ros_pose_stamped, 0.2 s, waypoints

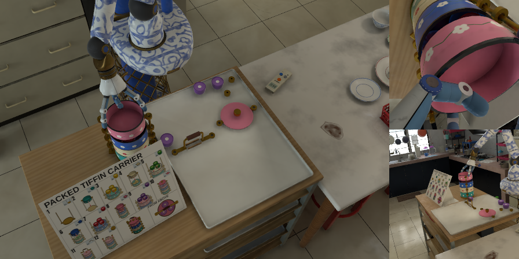R 420 -255 220, 39 0 -92, 92 2 39, 115, tips 0 28 101, 73 40 145, -75 41 144. Base. Camera 1308 -420 1419, -49 25 -84, 46 89 -1
pose: {position: {x: 0.4205, y: -0.2553, z: 0.2196}, orientation: {x: 0.687, y: 0.699, z: 0.138, w: 0.141}}
gripper: {position: 0.1152}
thumb: {thumb_x: 0.0000, thumb_y: 0.0281, thumb_z: 0.1012}
index: {index_x: 0.0728, index_y: 0.0400, index_z: 0.1445}
middle: {middle_x: -0.0753, middle_y: 0.0409, middle_z: 0.1435}
base: {forward: 0.0000, left: 0.0000, turn_left: 0.000}

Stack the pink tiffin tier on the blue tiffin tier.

pose: {position: {x: 0.4206, y: -0.2550, z: 0.2060}, orientation: {x: 0.687, y: 0.699, z: 0.139, w: 0.142}}
gripper: {position: 0.1007}
thumb: {thumb_x: 0.0000, thumb_y: 0.0280, thumb_z: 0.1015}
index: {index_x: 0.0663, index_y: 0.0390, index_z: 0.1472}
middle: {middle_x: -0.0689, middle_y: 0.0402, middle_z: 0.1458}
